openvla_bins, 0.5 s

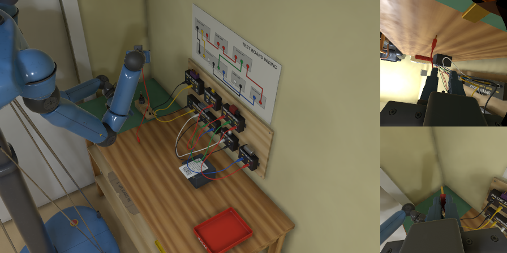R -211 -317 1716, 0 -31 95, 100 0 0, 10. L -308 -59 2008, 64 76 -10, 67 -50 54, 22. Base. Camera 1437, 0 -73 -68

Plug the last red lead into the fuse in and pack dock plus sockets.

128 128 128 128 128 128 1 128 128 128 128 128 128 61 128 128 128
